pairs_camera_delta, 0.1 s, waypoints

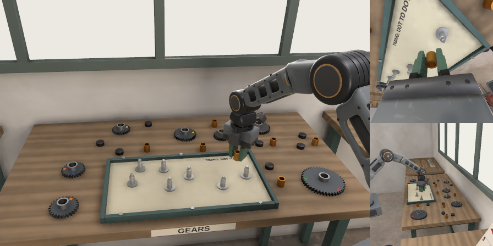R 169 97 1048, -2 86 51, 79 33 -51, 23. Base. Camera 710, 2 -86 -51

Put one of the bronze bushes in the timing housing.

position x=-43 y=+35 z=-44 rotation rx=-0.1 ry=-1.0 rz=-0.8 grip=-23 | base forward=+0 left=+0 turn_left=+0.0
